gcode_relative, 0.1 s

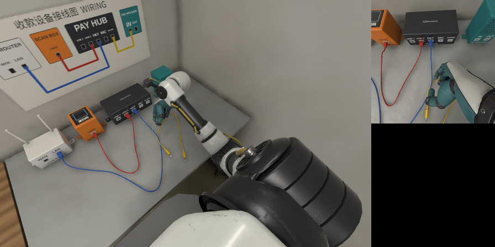R 462 -261 86, -26 60 -76, 82 -27 -50, 16, tips 17 25 106, 17 68 107, 6 44 74, -10 40 66, -21 39 59. Base. Head -43 52. Camera 54 -55 662, 44 -42 -79, -68 -74 1

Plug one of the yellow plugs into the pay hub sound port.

G91 G1 X-7.0 Y0.2 Z-0.6 A0.1 B-0.9 C5.9 S14.0
M100 (thumb) 0.2 5.0 -1.3
M100 (index) 0.3 -4.2 -1.6
M100 (middle) 0.1 0.0 -1.3
M100 (ring) 0.0 0.2 -1.3
M100 (little) 0.0 1.0 -1.2
